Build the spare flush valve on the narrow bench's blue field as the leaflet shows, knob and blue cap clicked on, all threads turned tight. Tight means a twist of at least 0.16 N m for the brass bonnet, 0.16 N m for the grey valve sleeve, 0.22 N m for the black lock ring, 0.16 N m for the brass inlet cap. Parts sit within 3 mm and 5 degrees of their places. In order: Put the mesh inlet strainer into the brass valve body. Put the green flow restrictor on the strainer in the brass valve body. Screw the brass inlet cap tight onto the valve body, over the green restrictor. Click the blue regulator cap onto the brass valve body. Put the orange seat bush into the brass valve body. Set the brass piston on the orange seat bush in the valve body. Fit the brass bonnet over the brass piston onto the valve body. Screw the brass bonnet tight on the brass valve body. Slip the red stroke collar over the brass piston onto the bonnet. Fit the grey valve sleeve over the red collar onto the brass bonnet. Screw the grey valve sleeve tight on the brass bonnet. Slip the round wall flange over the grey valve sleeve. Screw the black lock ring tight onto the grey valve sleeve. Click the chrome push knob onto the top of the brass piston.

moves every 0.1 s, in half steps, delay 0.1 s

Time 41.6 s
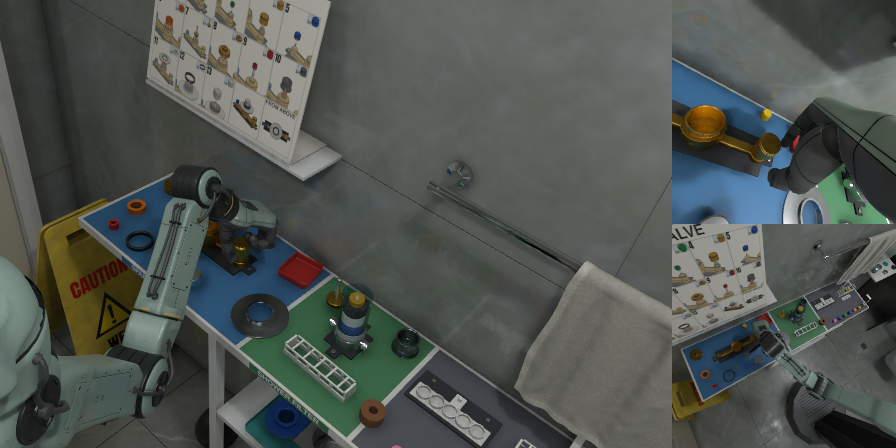C539 R481728501500600500578501562025t519524649i520583649m508552590r486549580e445714409

R488496539i500504501
R490498540t508510500
R495500543t508515500
R479500520t506519499
R459500487t501516499
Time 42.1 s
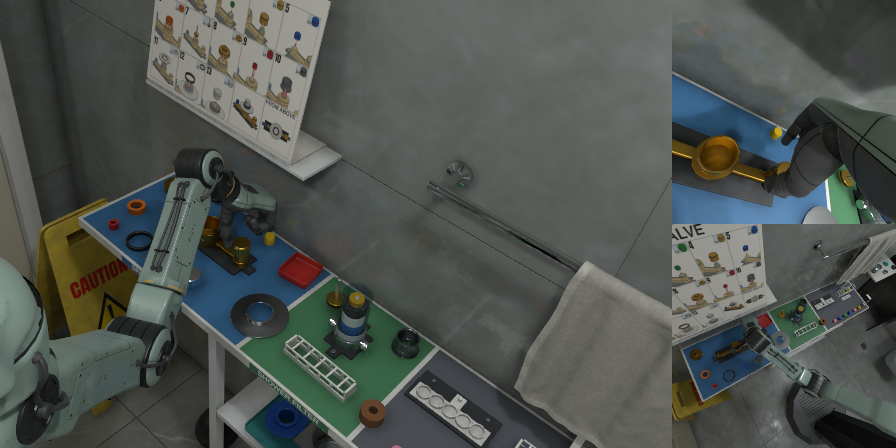C539 R479728512500600499578501562031t522521649i520588650m508552590r486549580e443709414

R463498450t499503500
R483500430t497496500
R502502441t497494500
R515502458
R509504458i499489499
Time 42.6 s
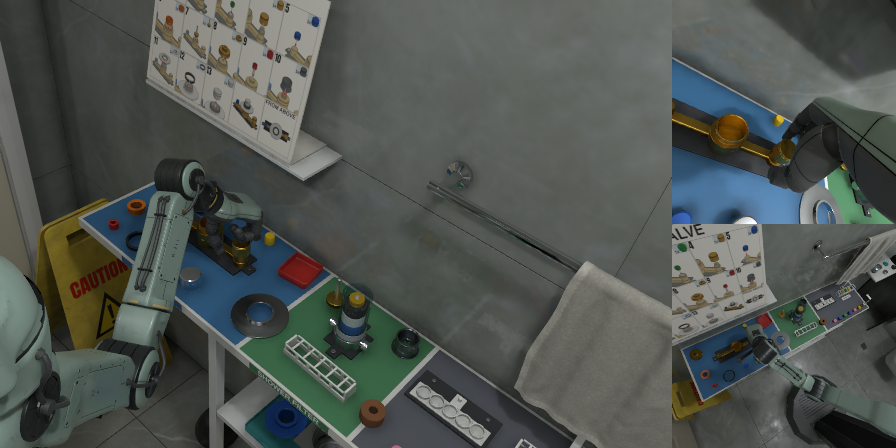C539 R473727501501600501578499563030t520526648i520598651m508552590r486549580e440716406

R503502460i500486499
R522500481i501485498
R540500508i501487498
R533502514i500497500
R514500504i500503501
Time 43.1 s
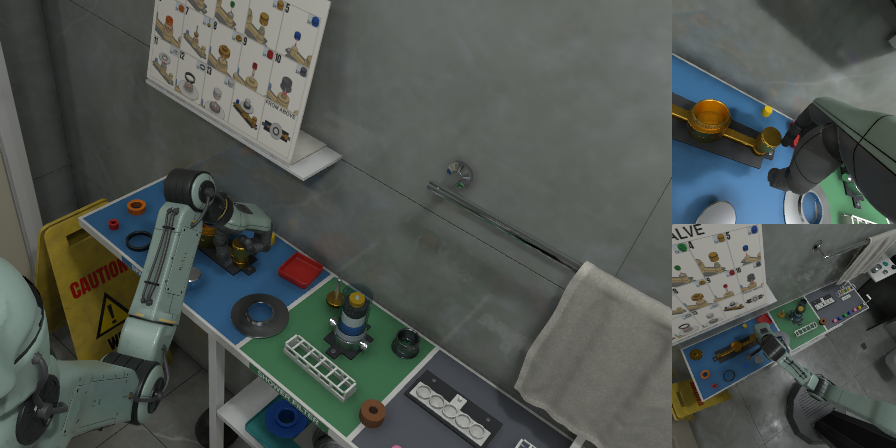C539 R479728495500600500578500562025t519524648i520584649m508552590r486549580e443718403

Ri499505501
hold
R502500506i500502500
R504500536
R503500563
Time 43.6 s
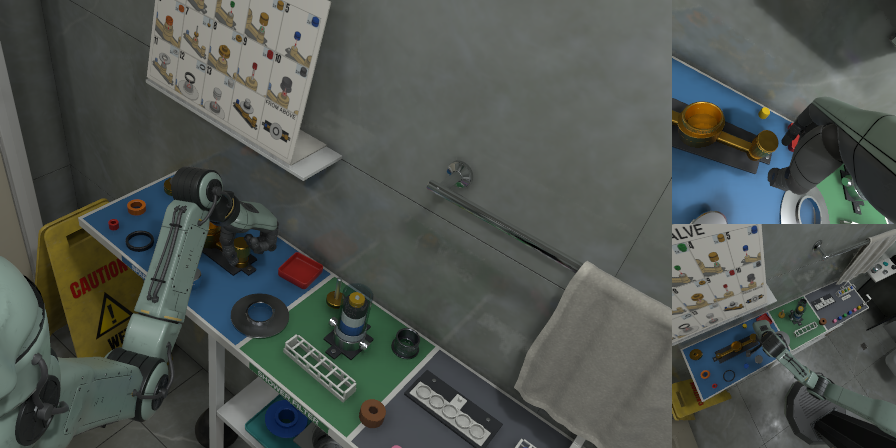C539 R481728497500600500578500562027t519524648i520588650m508552590r486549580e444716406

R497498557
R490498540
R493500541t507509500
R495500543t508514500
R479500520t506519499
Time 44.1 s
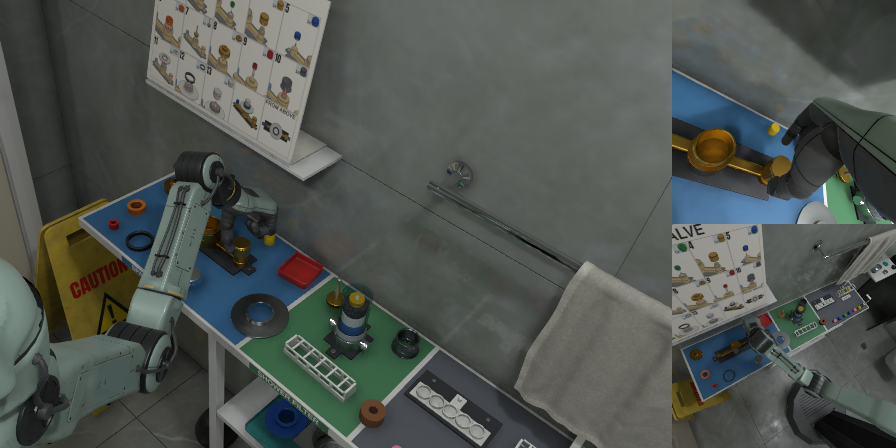C539 R479728510500600499578501563039t519512649i520589650m508552590r486549580e444709414

R459500487t502516499
R463498450t500505500
R483500430t498497500
R503502443t497495500
R513502459t498496500
